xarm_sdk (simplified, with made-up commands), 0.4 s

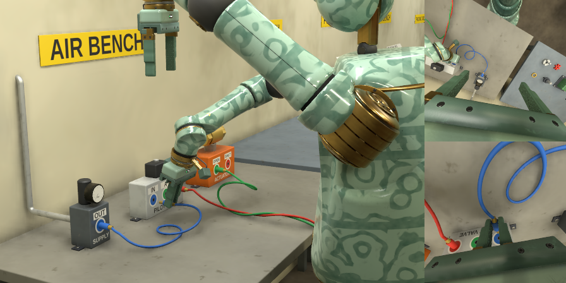R 568 -275 914, 31 -9 -95, 23 97 -1, 14. L 482 -3 1304, 0 0 -100, 0 100 0, 110. Base. Camera 7 1237 1434, 27 -94 -22, -96 -28 -1
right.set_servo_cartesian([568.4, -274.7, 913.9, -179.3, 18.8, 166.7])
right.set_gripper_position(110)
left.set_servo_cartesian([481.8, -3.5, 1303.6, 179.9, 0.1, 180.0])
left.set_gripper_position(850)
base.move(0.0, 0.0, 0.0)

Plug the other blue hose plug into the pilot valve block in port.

right.set_servo_cartesian([580.3, -279.4, 915.2, -178.9, 20.2, 167.8])
right.set_gripper_position(3)
left.set_servo_cartesian([481.5, -3.5, 1303.7, 179.9, 0.1, 180.0])
base.move(0.0, -0.1, 0.0)
